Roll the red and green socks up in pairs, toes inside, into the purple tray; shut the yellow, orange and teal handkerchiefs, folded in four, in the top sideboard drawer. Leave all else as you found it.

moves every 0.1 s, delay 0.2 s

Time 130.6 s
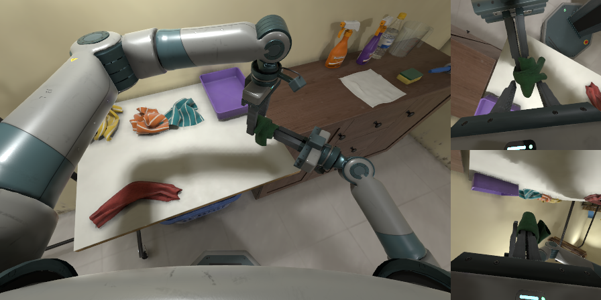C556 R526616352417497556444500417004e615640239 L519618357501600500444501417087e435559346 E500556

R500497498503500503500 L491474505
R500498498503500502500 L489475506
R499497499504500502500 L488475506
R499497499504500502500 L486476507
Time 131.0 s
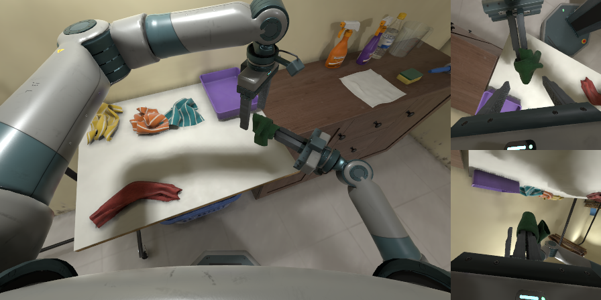C556 R527615352418493556444501417004e612642237 L517610359501600500443501418090e433554346 E500556

R498497499504500501500 L486476507
R498497499504501501500 L486476507
R498496500504501501500 L487477507e490485499
R499496500504500501500 L486477507e489476498
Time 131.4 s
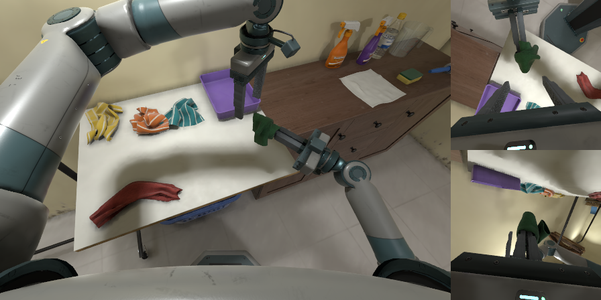C556 R527614352418488556443504418004e609644236 L512601362501600500443501417090e430549346 E500556

R498496500504500501500 L485477508e490472498
R498496500504500501500 L486478508e489475497
R498496500504501501500 L488480507
R498497499 L490486504
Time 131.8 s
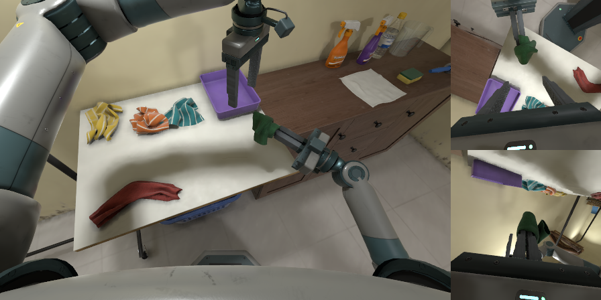C556 R526613352418485556443507418004e605646236 L508594365501600500443501418090e426541345 E500556

L493491502
R498498499501500500500
hold
L499499499
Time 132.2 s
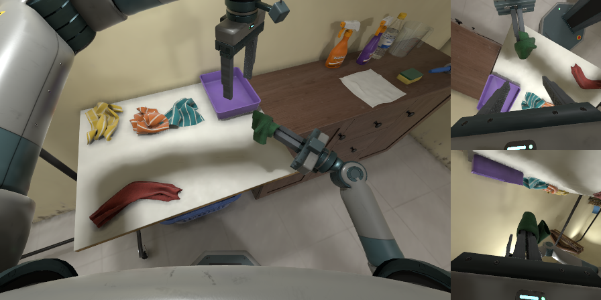C556 R526613352419483556443508419004e604646236 L506591366501600500444501417090e424538345 E500556

hold
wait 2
R499499499504500498500
R499498499508501496500
R498498500513502493500
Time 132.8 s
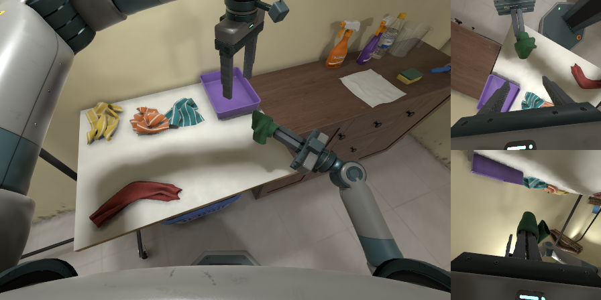C556 R526613352419483555443510419004e603647236 L506591366501600500444500417090e424538345 E500556

R498498500516503490500
R497498500518504489500
R497498500519504488500
R498498500519505488500
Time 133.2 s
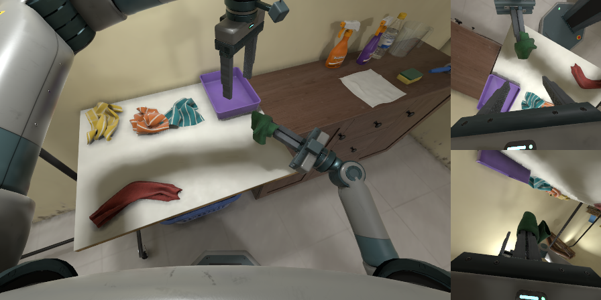C556 R526612352418482555442529424004e600648236 L506591366501600500444500417090e424538345 E500556

R498498501519505488500
R498498500519504489500
R497498500519504489500
R497497500519504488500
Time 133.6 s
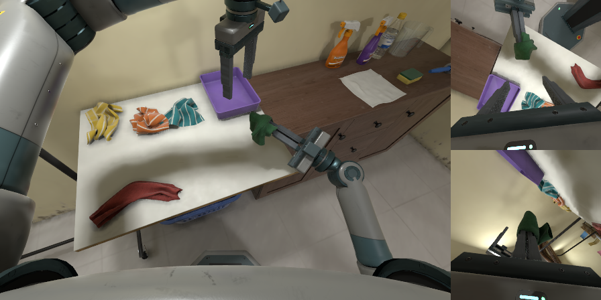C556 R525612353419481555444554437004e596650236 L506591366501600500444500417090e424538345 E500556

R497497500519505488500
R498497500519505488500
R498498500519505489500
R498498500519505488500
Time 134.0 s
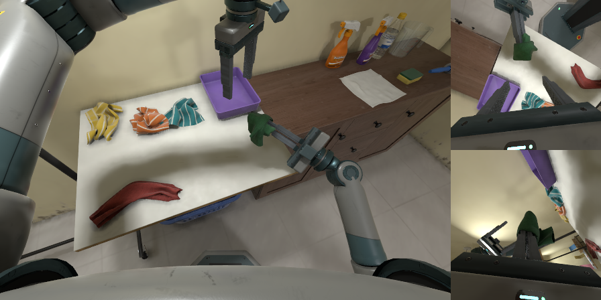C556 R524611353419479555450574454004e592651236 L506591366501600500444500417090e424538345 E500556

R497498500519505488500
R497498500519505488500
R498498501519505489500
R498498501519505488500
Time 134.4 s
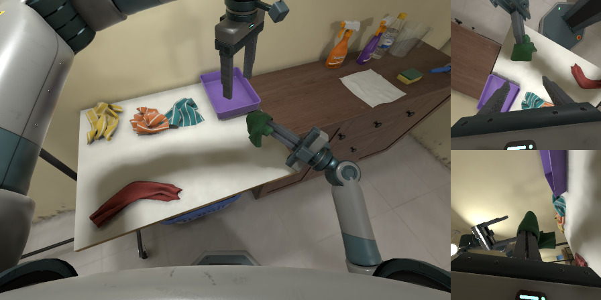C556 R524611354419478555460588476004e588653236 L506591366501600500444500417090e424538345 E500556

R498498500519505488500
R497498500518505488500e487503503
R497497500518505489500
R497497500519505489500
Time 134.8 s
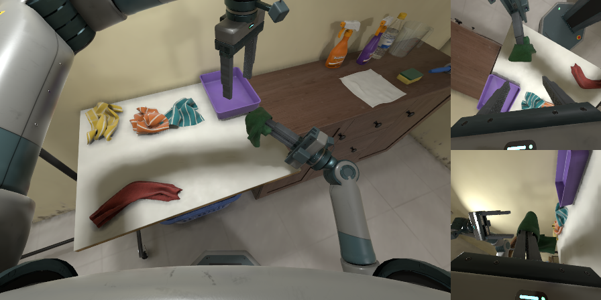C556 R523611354419477555472596499004e584654237 L506591366501600500444500417090e424538345 E500556

R498498500519505488500
R498498500519505488500
R498498500519505488500
R498498500519505489500
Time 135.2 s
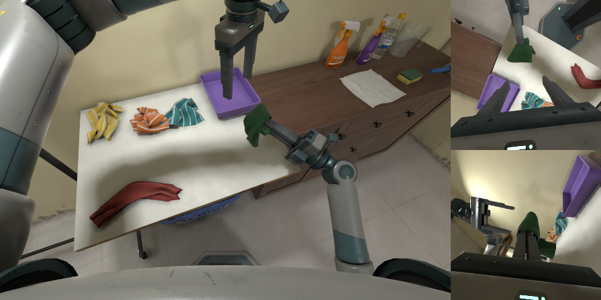C556 R523610355420476554487597522004e581655238 L506591366501600500444501417090e424538345 E500556

R498498500518506489500
R498498500518506489500
R497498500519506488500
R497498500519506488500
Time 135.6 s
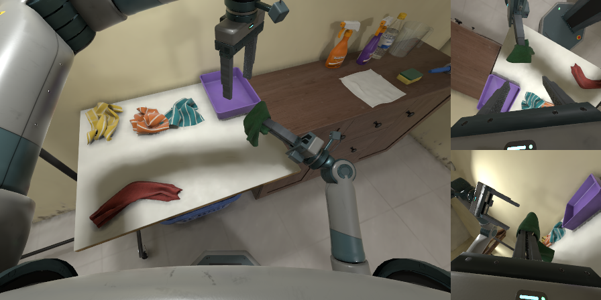C556 R522610355420475554502590544004e577655238 L506591366501600500444500417090e424538345 E500556

R498498500519506488500
R498498500519506489500
R498498500519506489500
R498498500518506489500
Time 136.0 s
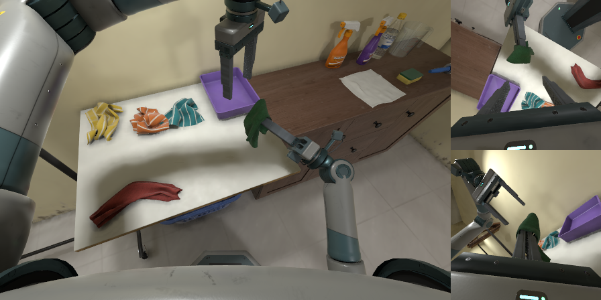C556 R522610355420474554518576562004e574656238 L506591366501600500444500417090e424538345 E500556

R498497500518506488500
R498497500518506488500
R498498500519506488500
R498498500519506489500
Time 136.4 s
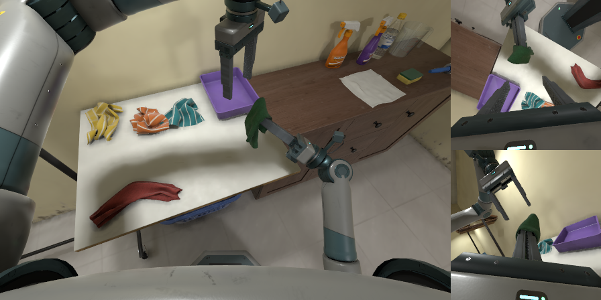C556 R521609356420473554532557575004e572656239 L506591366501600500444501417090e424538345 E500556

R498498500519506489500
R497498500519506489500
R497498500518507488500
R498498500518507488500
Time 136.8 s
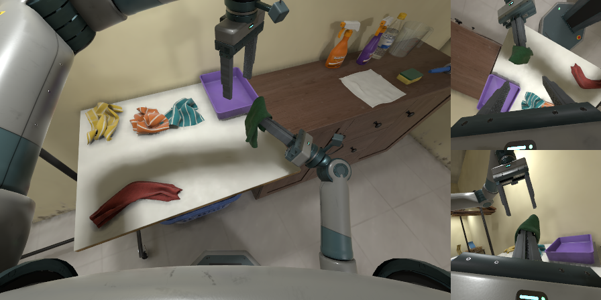C556 R521609356421471554544534583004e569657240 L506591366501600500444501417090e424538345 E500556

R498498500518507488500e489501504
R498498500519506489500
R498498500519506489500
R498498500519507489500
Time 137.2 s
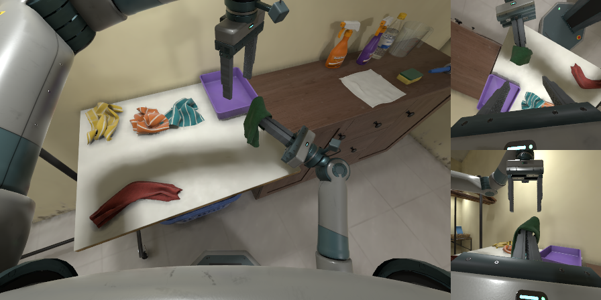C556 R520608356421471554554508584004e566657240 L506591366501600500444501417090e424538345 E500556

R498498500518507489500
R498498500518507489500
R498498500518507488500
R498498500519507488500
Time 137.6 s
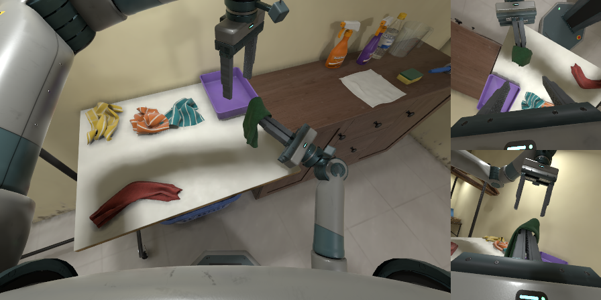C556 R520608357421470553560482578004e563657241 L506591366501600500444501417090e424538345 E500556

R498497500519507489500
R498497500518507489500
R498498500518507489500
R498498500518507489500
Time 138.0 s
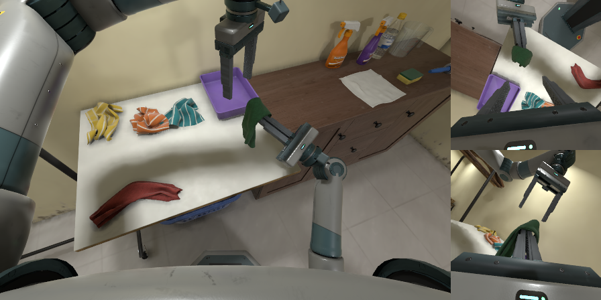C556 R519608357421469553562457566004e561657242 L506591366501600500444501417090e424538345 E500556

R498498500519507489500
R498498500519507489500
R498498500518507489500
R498498500518508489500
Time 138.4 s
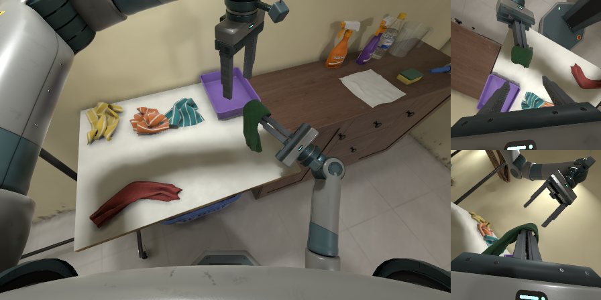C556 R519607357422467553559436549004e558657243 L506591366501600500444501417090e424538345 E500556

R498497500518508489500
R498497500518508489500
R498498500518507489500
R498498500515506490500
